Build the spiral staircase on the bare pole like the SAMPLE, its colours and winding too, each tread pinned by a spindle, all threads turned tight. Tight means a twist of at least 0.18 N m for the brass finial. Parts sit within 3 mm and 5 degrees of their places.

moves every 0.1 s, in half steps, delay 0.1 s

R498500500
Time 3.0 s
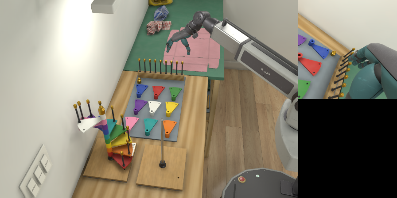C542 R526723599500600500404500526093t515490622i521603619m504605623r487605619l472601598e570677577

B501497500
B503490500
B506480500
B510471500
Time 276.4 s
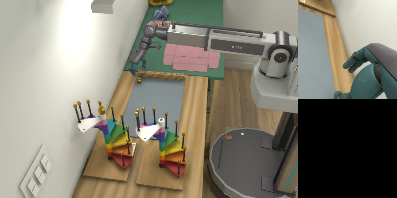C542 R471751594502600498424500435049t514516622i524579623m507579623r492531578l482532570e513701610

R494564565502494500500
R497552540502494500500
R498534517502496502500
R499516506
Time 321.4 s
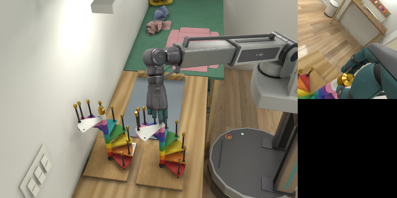C542 R501703455501600500507500400025t515527622i524567623m507567623r491532578l482532570e516659496

Rt500499500i500494499m500494500
Rm500499499
Rt500505499i499500500m500498499
Rt501511498i499499500m499496498r500499497l501500498
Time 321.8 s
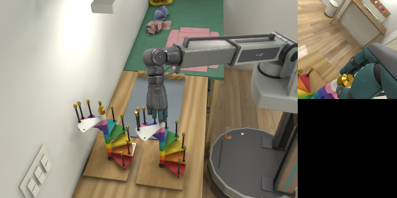C542 R501703455501600500507500400021t515526622i524561623m507563624r491532578l482532570e516659496

Rt501512497i499498500m499494498r500499496l501499496
Rt501509497m500495498r500499496l502499496
R498500502500514500500t500509497i499496499m500494498r500499496l502499496
R498500500500540500500t500509498r500499496l502500496
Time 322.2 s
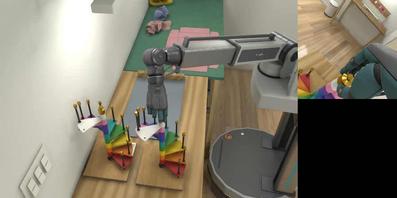C542 R501703455501600500507500400019t515529622i524562623m506563623r491531575l483531567e516659496

R498498500500566500500r500499496l501499496
R498498502500584500500r500499496l501499496
R498500502500594500500t502511497r500499496l500500497
R498500502500598502500t502511497i499496499m500493498r500499496
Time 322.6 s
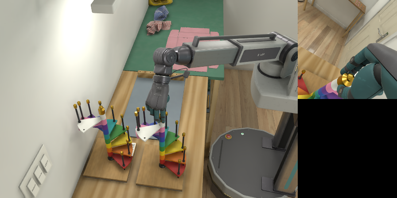C542 R501703455502600500463501407019t514528622i524561623m506563623r492530571l484530561e527660496

R497498503500598502500t503512496i499495499m500492497r500499496l500501498
R497498503500596502500t503512496i499494499r500500496l500501498
R497500503500596502500m499491497r500500496
R498500502500598500500
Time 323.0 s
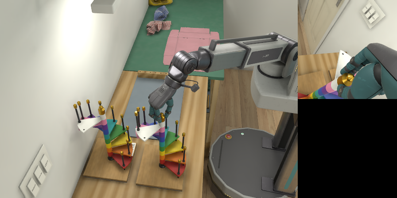C542 R501703455501600499411501455019t515529622i523562623m507563623r492529567l483531558e542660487

R498498502502598500500r500500497
R497498503502598500500
R497498505502598500500
R499498504502598500500
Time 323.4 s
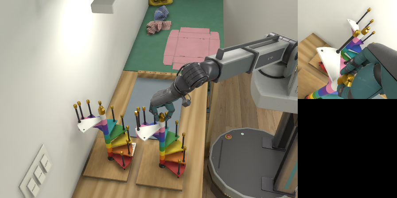C542 R500703455500600498404500526018t515529622i523561622m506563623r492529565l483531557e545660470

R499498504502590500500
R499498504502572498500
R501498504500548498500
R500498502500522500500t500508498i500498499m500494497
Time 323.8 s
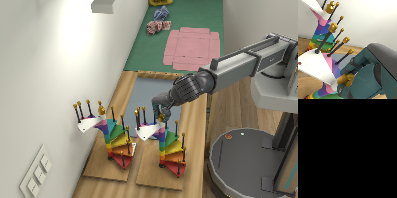C542 R500703455499600499439500579018t515529622i523561622m506563624r492529565l483531557e537659455

Rt500509498m500493497
Rt500510497i499497499
Rt501511497i499495499m499491497
R498498502500496498500t500505498i500497499m499495498r500500499
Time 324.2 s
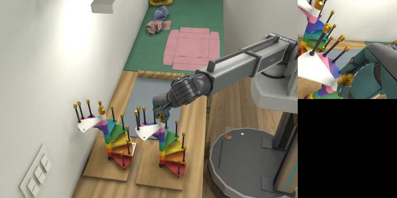C542 R500703455498600500447499585018t515529622i524562623m507564623r492529565l483531557e535659453

R500498502500490498500t500499500i500499500m500499500r500499500
R500498502500474498500i500501500m500501500r499500500
R500498502500454500500t500499500r500500499
R500500502500428500500i500501500m500501499r500501500
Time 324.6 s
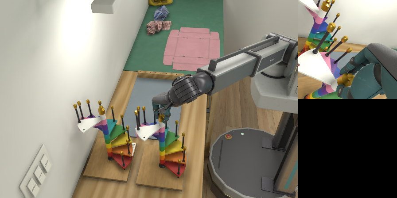C542 R500703455500600500436500577021t516528622i524563623m506565624r492528565l483531557e537659454

R500500502500404500500t500499500
R500500502498390500500t500495500i500505500m501505500
R500500502498384500500t500496500i500507500m500506500r500500503l499501504
R500500502498384500500t500498500m500504500l499500506
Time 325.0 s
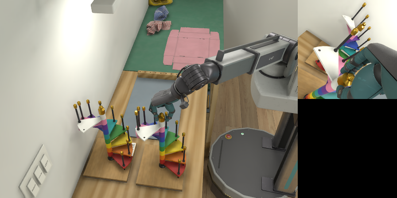C542 R501703455501600500401501516027t515525622i524566623m507568623r492529566l483531557e545660469

R500498502498384500500r499502509l500500510
R499498504498384500500t500501500m500499500l500500506
R499498504498384498500r499502506l500501504
R499498504498386498500r500501503l500501502
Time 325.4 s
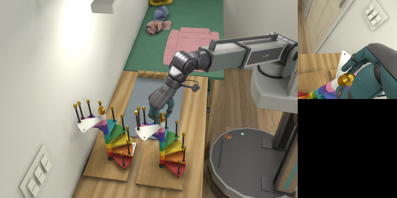C542 R501703455501600501423502436031t515525622i524570623m506571623r491531575l482531566e540660489

R499498504496386499500l500501502
R497498505496398499500r500500502l500500504
R497498503498420498500
R498498502498448498500l500500502
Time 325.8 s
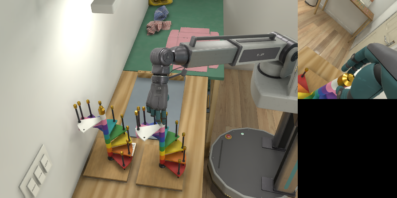C542 R501703455501600501491501400031t515525622i524570623m506570623r491531578l482532569e522660496

hold
R499500504500494498500
R498500502
hold
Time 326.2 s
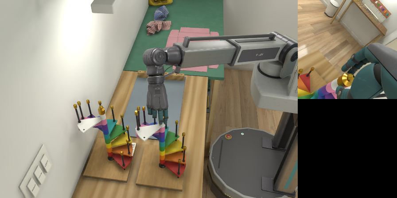C542 R501703455501600501507500400030t515525622i524570623m506570623r491531578l482532570e516659496

hold
Rt500501500i500498500m500497500
Rt500505500i500495500m500494500
Ri500495500m500494499
Rt499504500i500494500m500494500
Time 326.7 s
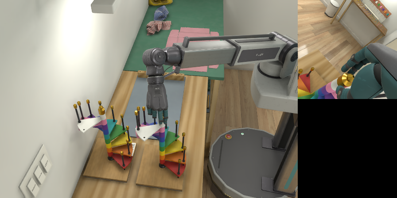C542 R501703455501600501507500400027t516526622i524568623m506567623r491531578l482532570e516659496

Rt500499500i500494500m500494500
Ri500495499m500499500
Ri499495499
hold
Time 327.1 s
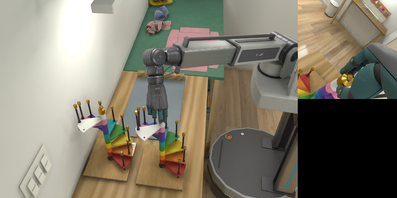C542 R501703455501600500507500400021t515526622i524561623m507564624r491531578l482532570e516659496

Rt500505499i499501500m500495498r500500499l501500500
Rt500510498i499499500m499493498r500499497l501500498
Rt501514496i499496499m499491497r500499496l502499496
Rt501508498i499496499m500493498r500499496
R498500502500506500500r500499496l502499496
R498498502500528500500r500499496l501499496
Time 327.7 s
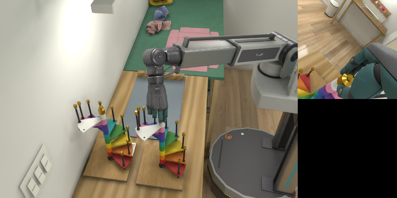C542 R501703455501600500507500400019t515528622i523561622m506563623r491530575l483531566e516659496

R498498502500554500500r500499496l501499496
R498500502500576500500r500499496l501500496
R498500502500590500500t501509497r500499496
R498500502500596502500t501510497m499492497r500499496l500500498
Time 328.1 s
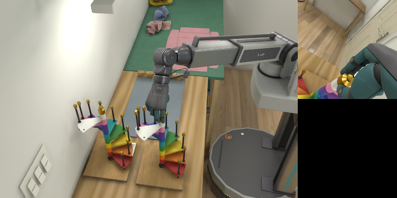C542 R501703455502600500471501404019t515528622i523561622m507563624r492529571l484530561e525660496

R497498505500598502500t502511497i500495499r500499496l500500498
R499498504500598502500m499491497r500500496
R498500502500598502500i499494499r500500496l500501498
R498498502500598502500t501510497
